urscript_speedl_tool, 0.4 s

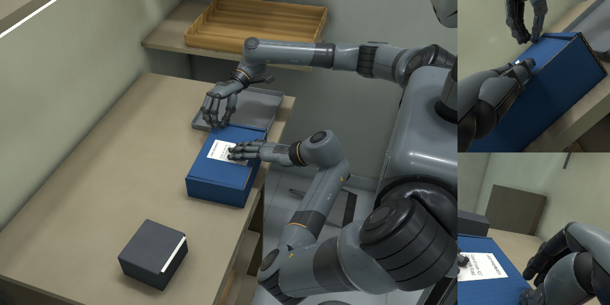R -63 781 959, -22 80 -57, -77 -50 -41, 11, tips 16 33 124, 25 60 125, 6 60 125, -14 61 121. L 64 850 827, -29 95 11, 86 31 -41, 29, tips 59 -103 74, 33 -143 96, 6 -154 100, -22 -145 97. Base. Camera 880, -3 68 73, 100 4 0

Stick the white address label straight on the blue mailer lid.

speedl(in_tool([0.000, 0.000, 0.000, 0.00, 0.00, 0.00]), a=5) # right
rq_move(210) # right
set_thumb([0.003, 0.000, -0.001]) # right
set_index([0.000, 0.000, 0.000]) # right
set_middle([0.000, 0.000, 0.000]) # right
set_ring([0.000, 0.000, 0.000]) # right
speedl(in_tool([-0.015, -0.105, 0.031, 0.00, 0.00, 0.00]), a=5) # left
rq_move(190) # left
set_thumb([-0.003, 0.001, 0.000]) # left
set_index([0.002, 0.003, 0.001]) # left
set_middle([0.000, 0.004, 0.001]) # left
set_ring([0.001, -0.001, -0.001]) # left
set_base([0.000, 0.000, 0.000])
